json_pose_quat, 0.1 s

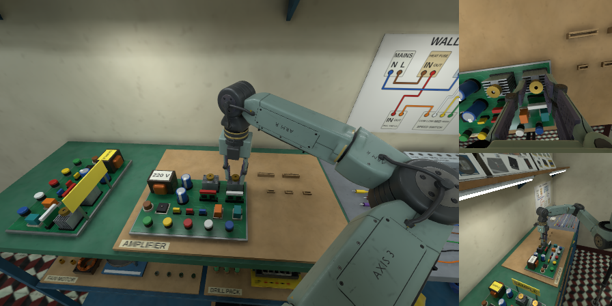R 661 17 91, 0 0 -100, -13 -99 0, 33. Base. Head 4 38. Camera 242 6 504, 79 5 -62, 7 -100 0
{"arm": {"position": [0.661, 0.017, 0.091], "rotation": [0.000, 0.998, -0.065, 0.002], "gripper": 0.033}, "base": [0.000, 0.000, 0.000], "head": [0.068, 0.663]}

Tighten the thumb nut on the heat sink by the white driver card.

{"arm": {"position": [0.662, 0.017, 0.091], "rotation": [-0.001, 0.983, 0.181, 0.002]}}
